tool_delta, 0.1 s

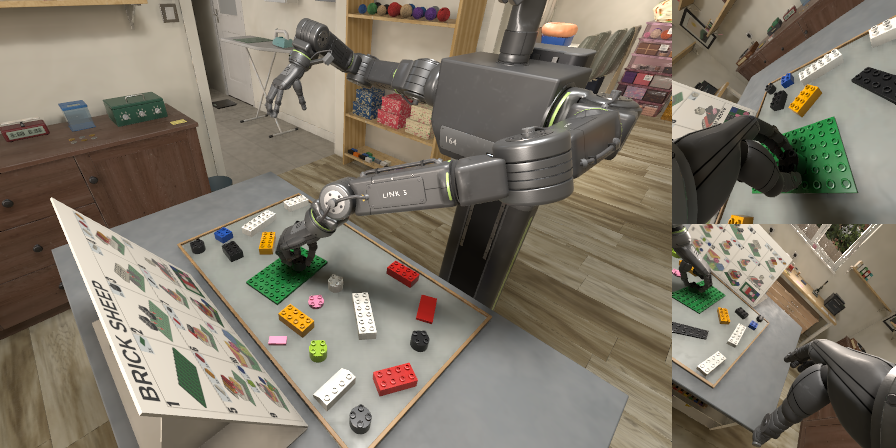R -127 295 944, 0 100 0, -77 0 -63, 81, tips 13 -10 103, 18 89 104, 3 90 105, -11 90 102, -24 88 86. L -75 491 543, 1 100 0, 98 -1 -18, 25, tips 13 -21 104, 20 -58 105, 5 -57 105, -8 -34 48, -18 -34 44. Base. Camera 535, 1 59 81, 100 -1 0

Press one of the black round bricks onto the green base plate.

R501500500500500500500 L500497504501500499485t502479493i498511497m500511496r500500500l500499499 B500500500
